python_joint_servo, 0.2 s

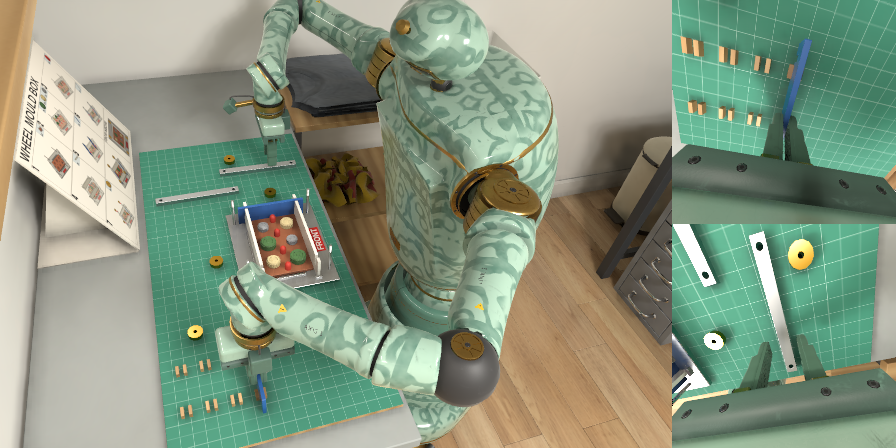R joints 120 66 -107 137 123 -100 102, 389 -256 49, 0 0 -100, -2 -100 0, 34. L joints 110 56 -97 102 125 -105 -12, 531 301 46, 0 0 -100, -100 0 0, 5. Torso joints 201. Base. Camera 598 775 867, -25 -67 -70, -95 29 6
right.servo_j([2.102, 1.145, -1.876, 2.383, 2.146, -1.747, 1.780])
right.gripper.move(0.034)
left.servo_j([1.913, 0.984, -1.691, 1.779, 2.181, -1.828, -0.202])
left.gripper.move(0.005)
torso.move(0.201)
base.move(0.000, 0.000, 0.000)

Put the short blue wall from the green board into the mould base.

left.servo_j([1.923, 0.983, -1.690, 1.778, 2.193, -1.838, -0.199])
left.gripper.move(0.000)
